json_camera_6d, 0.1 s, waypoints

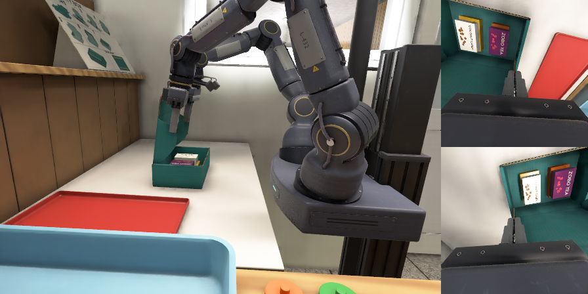R -129 -108 953, -20 95 25, -15 23 -96, 2. L -142 -57 755, -20 95 25, 5 26 -96, 2. Base. Camera 323, 3 -97 -25
{"right": {"position": [-0.129, -0.108, 0.953], "rotation": [0.967, 0.234, -0.096, -0.150, 0.226, -0.963], "gripper": 0.002}, "left": {"position": [-0.142, -0.057, 0.755], "rotation": [0.978, 0.184, 0.099, 0.048, 0.262, -0.964], "gripper": 0.002}, "base": [0.000, 0.000, 0.000]}

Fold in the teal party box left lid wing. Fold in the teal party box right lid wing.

{"right": {"position": [-0.106, -0.090, 0.958], "rotation": [0.902, 0.431, -0.031, -0.137, 0.217, -0.966], "gripper": 0.000}, "left": {"position": [-0.118, -0.038, 0.757], "rotation": [0.911, 0.386, 0.141, 0.032, 0.276, -0.961], "gripper": 0.000}, "base": [0.000, 0.000, 0.000]}
